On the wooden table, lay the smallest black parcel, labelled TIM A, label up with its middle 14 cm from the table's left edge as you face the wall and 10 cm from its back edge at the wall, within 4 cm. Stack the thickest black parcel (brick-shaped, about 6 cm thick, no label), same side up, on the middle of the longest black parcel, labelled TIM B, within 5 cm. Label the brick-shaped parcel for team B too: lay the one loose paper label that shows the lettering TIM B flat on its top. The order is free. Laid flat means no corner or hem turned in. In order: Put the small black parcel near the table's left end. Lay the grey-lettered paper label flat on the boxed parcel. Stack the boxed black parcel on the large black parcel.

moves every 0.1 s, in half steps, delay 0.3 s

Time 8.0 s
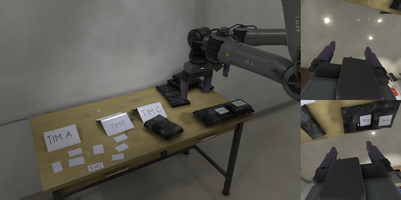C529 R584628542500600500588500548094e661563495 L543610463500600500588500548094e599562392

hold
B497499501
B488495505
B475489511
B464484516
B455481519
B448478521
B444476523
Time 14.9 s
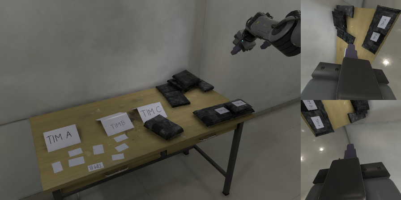C529 R652603582468578554470437572000e743565507 L606603560478578559538562432000e607551439

R500544500e500542500 L500542500e500542500
R500540500e500542500 L500540500e500542500
R500540500e500540500 L500542500e500542500
R500540500e500540500 L500540500e500540500
R500538500e500540500 L500538500e500540500
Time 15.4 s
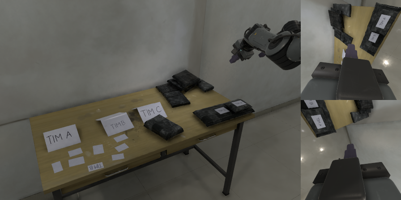C529 R652614582468578554470437572000e743576507 L606614560478578559538562432000e607563439

R500540500e500540500 L500540500e500540500
R500542500e500540500 L500542500e500540500
R500540500e500540500 L500540500e500540500
R500538500e500540500 L500538500e500540500
R500538500e500540500 L500538500e500540500
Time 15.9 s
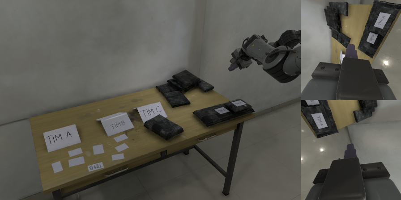C529 R652625582468578554470437572000e743588507 L606626560478578559538562432000e607574439

R500538500e500540500 L500538500e498540499
R500540500e500540500 L500542500e500540500
R500540500e500540500 L500540500e500540500
R500542500e500540500 L500540500e500540500
R500540500e500540500 L500540500e500540500
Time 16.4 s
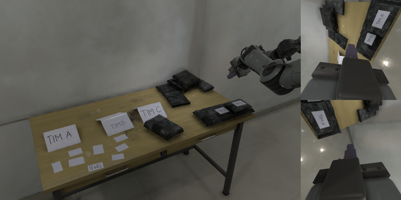C529 R652636582468578554470437572000e743599507 L606636560478578559538562432000e607585439

R500540500e500540500 L500540500e500540500
R500540500e500540500 L500540500e500540500
R500540500e500540500 L500540500e500540500
R500538500e500540500 L500540500e500540500
R500540500e500540500 L500540500e500540500
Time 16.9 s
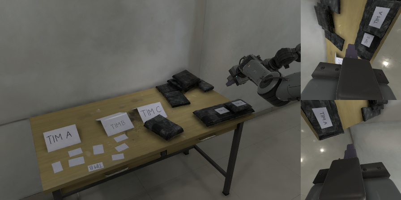C529 R652648582468578554470437572000e743610507 L606648560478578559538562432000e607596439

R500540500e500540500 L500540500e500540500
R500540500e500540500 L500538500e500540500
R500538500e500540500 L500538500e500540500
R500538500e500540500 L500540500e500540500
R500538500e500540500 L500540500e500540500
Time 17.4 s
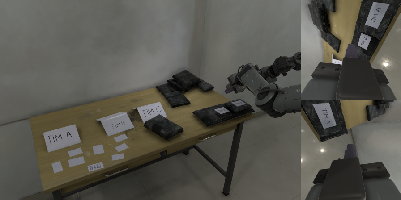C529 R652659582468578554470437572000e743621507 L606659560478578559538562432000e607607439

R500536500e500540500 L500536500e498540499
R500530500e497540501 L500528500e498540499
R500522500e497532501 L500522500e498532499
R498514499e500520500 L500516500e498518499
R500508500e500508500
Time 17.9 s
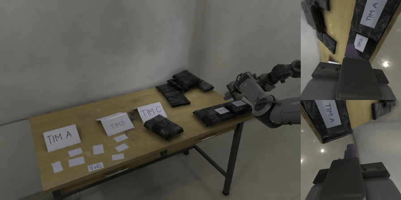C529 R652669582468578554470437572000e743632507 L606669560478578559538562432000e606618439

hold
hold
R500502500 L500504500
R497510498 L503512502
R492522498 L507520504502500501500
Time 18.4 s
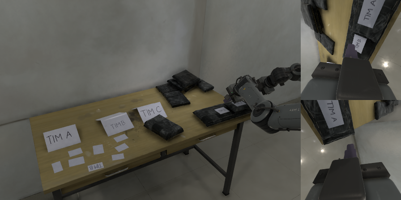C529 R652671582468578554470437572000e743634507 L606671560478578559538562432000e606621439

R490532496 L510532504
R490538496 L511540505
R493538496 L510538504
R495532497 L505532503
R495528497 L503530502
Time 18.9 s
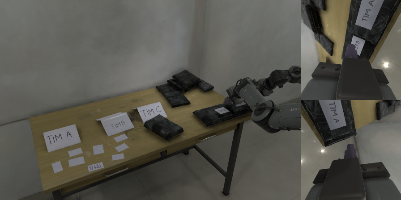C529 R650677582468578554470437572000e743635507 L607677561477577559538563432000e609621440

R497526498 L503526502
R498520499 L504520500
R498514499 L504512500
L502506501
hold
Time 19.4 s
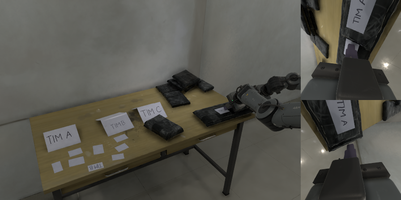C529 R649685581468578554470437572000e743635507 L609685562477577559538563432000e613620442

hold
R500502500
R495500497 L503504502
R490498496 L509504505
R490498496 L512502507500500500500
R493500496 L515502507
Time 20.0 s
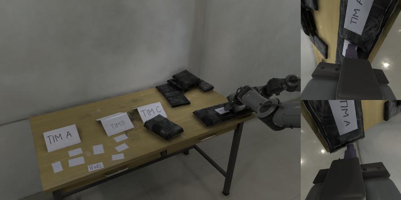C529 R648686581468578554470437572000e742635506 L609686562477577559538563432000e613620443

R493500496 L516502505
R490498494 L516500505
R486494492 L519496507
R486486492 L522488506
R485472491 L522472506
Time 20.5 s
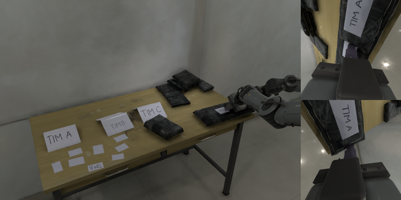C529 R646686580469578555470437572000e741636507 L610686563476577559538563432000e616618444

R482460491 L521456508
R480460490 L520456510502504497500
R482466491 L521462511
R483480490 L523476509
hold
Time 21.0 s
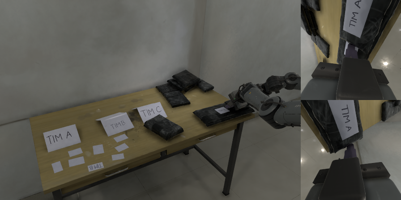C529 R646680580470578555470437572000e740635507 L610680563475578558538563432000e613618443

hold
hold
R477498488500490504500 L520492503504500498500
R469498486500484504500 L516490493504494498500
R458496484498476503500 L510492483503488495500
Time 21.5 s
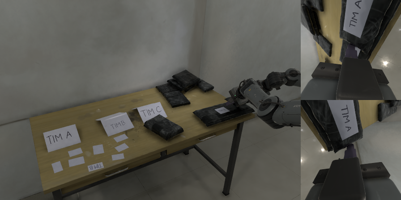C529 R646677580470578555470437572000e739635507 L610678563474578557538563432000e613618443

R450496481498470503500 L506492475503480495500
R444496480497466505500 L502492473504476498500
R444498477497464505500 L504490470504474498500
R440496475498462503500 L504490470504474498500
R440496472498462503500 L502490471504474498500
